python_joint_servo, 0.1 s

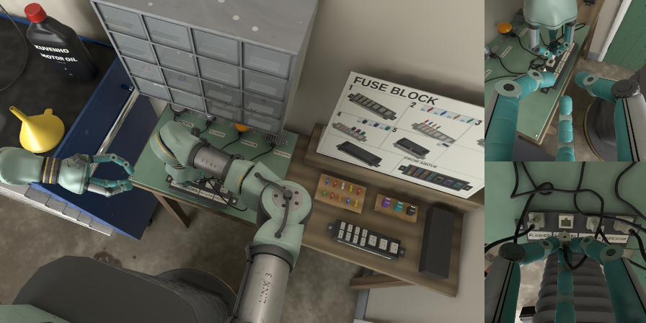R joints 71 4 -94 82 -140 98 -13, 474 57 870, 3 1 -100, -46 -89 -2, 4, tips 0 -16 146, 11 7 146, -2 1 145. L joints 61 74 -99 124 -64 12 -126, 391 182 958, 33 -80 -50, -70 -57 43, 30, tips 0 23 147, 20 -11 146, -20 -11 146. Torso joints 452. Base. Camera 232 -192 1721, 37 14 -92, 34 -94 -1
right.servo_j([1.234, 0.070, -1.635, 1.427, -2.444, 1.707, -0.220])
right.gripper.move(0.004)
right.move_thumb(0.000, -0.016, 0.146)
right.move_index(0.011, 0.007, 0.146)
right.move_middle(-0.002, 0.001, 0.145)
left.servo_j([1.068, 1.291, -1.730, 2.157, -1.121, 0.210, -2.196])
left.gripper.move(0.030)
left.move_thumb(0.000, 0.023, 0.147)
left.move_index(0.020, -0.011, 0.146)
left.move_middle(-0.020, -0.011, 0.146)
torso.move(0.452)
base.move(0.000, 0.000, 0.000)

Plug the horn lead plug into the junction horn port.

right.servo_j([1.218, 0.040, -1.635, 1.326, -2.419, 1.701, -0.250])
right.gripper.move(0.003)
right.move_thumb(0.000, -0.002, 0.139)
right.move_index(-0.008, -0.005, 0.134)
right.move_middle(0.015, -0.008, 0.132)
left.servo_j([1.071, 1.290, -1.734, 2.158, -1.125, 0.208, -2.191])
left.move_index(0.020, -0.011, 0.147)
